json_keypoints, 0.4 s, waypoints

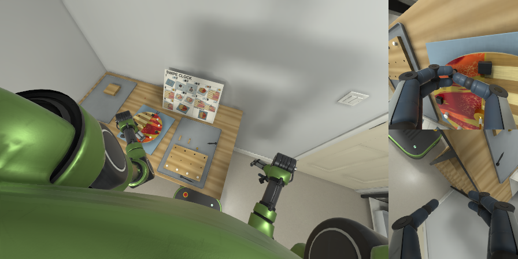R 385 -252 978, 24 35 -91, 52 74 42, 56, tips 0 -37 145, 12 36 147, -12 36 147. L 350 492 909, -14 -40 -90, 31 85 -43, 0, tips 0 8 129, 12 -9 131, -12 -7 131. Base. Camera 92 23 1828, 43 16 -89, 34 -94 0
{"right": {"points": [355.6, -293.8, 1086.5, 364.9, -280.0, 961.8, 404.2, -223.9, 993.9], "thumb": [0.0, -36.8, 144.9], "index": [11.5, 36.0, 146.7], "middle": [-11.5, 36.0, 146.6]}, "left": {"points": [367.0, 539.9, 1017.8, 353.1, 500.3, 905.0, 346.9, 483.3, 913.5], "thumb": [0.0, 7.8, 129.1], "index": [11.5, -8.9, 131.1], "middle": [-11.5, -7.1, 130.7]}, "base": [0.0, 0.0, 0.000]}

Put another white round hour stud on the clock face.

{"right": {"points": [355.6, -294.0, 1086.5, 364.8, -280.1, 961.8, 404.1, -223.9, 994.0], "thumb": [0.0, -36.9, 144.9], "index": [11.5, 36.4, 146.7]}, "left": {"points": [367.0, 540.1, 1013.1, 353.1, 500.5, 900.2, 346.9, 483.5, 908.7], "thumb": [0.0, 6.5, 128.5], "index": [11.5, -6.9, 129.8], "middle": [-11.5, -5.5, 129.8]}, "base": [0.0, -0.1, 0.000]}
